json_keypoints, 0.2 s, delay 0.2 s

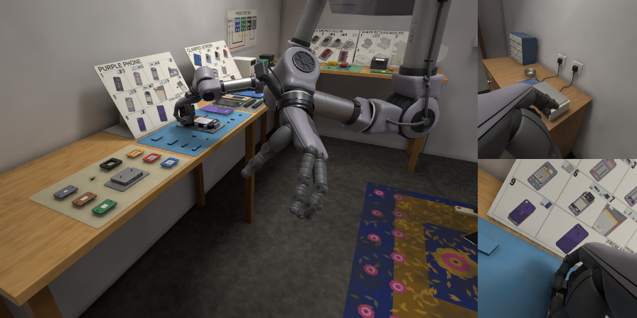R 534 -353 23, 4 4 -100, 70 -72 0, 3, tips 15 33 108, 22 57 110, 5 44 63, -12 42 56, -28 40 51. L 386 430 206, 60 28 -75, 47 -88 5, 96, tips 15 12 123, 26 -105 124, 5 -106 125, -16 -106 122, -40 -102 103. Base. Camera 497 785 457, -14 -87 -48, -99 17 -1
{"right": {"points": [529.0, -357.7, 143.0, 526.1, -345.3, 23.1, 541.9, -361.4, 23.2], "thumb": [15.1, 33.1, 108.5], "index": [21.8, 57.0, 109.8], "middle": [5.0, 44.4, 62.5], "ring": [-11.7, 42.3, 56.3], "little": [-27.7, 39.9, 50.6]}, "left": {"points": [313.6, 396.5, 295.6, 413.1, 378.6, 208.8, 358.6, 480.8, 202.8], "thumb": [15.0, 12.0, 123.1], "index": [25.9, -105.4, 124.4], "middle": [5.0, -106.2, 125.3], "ring": [-16.1, -106.4, 121.7], "little": [-39.7, -102.0, 103.2]}, "base": [0.0, 0.0, 0.000]}

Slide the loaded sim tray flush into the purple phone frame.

{"right": {"points": [528.0, -358.9, 141.9, 525.9, -347.4, 22.0, 539.8, -361.8, 22.1], "thumb": [16.6, 44.8, 103.1], "index": [20.8, 46.2, 103.4], "middle": [5.0, 44.4, 62.4], "ring": [-11.6, 42.3, 56.2], "little": [-27.4, 39.5, 51.3]}, "left": {"points": [313.4, 396.4, 295.6, 413.0, 378.6, 208.7, 358.4, 480.8, 202.7], "thumb": [15.0, 11.9, 123.1]}, "base": [0.0, 0.2, 0.000]}
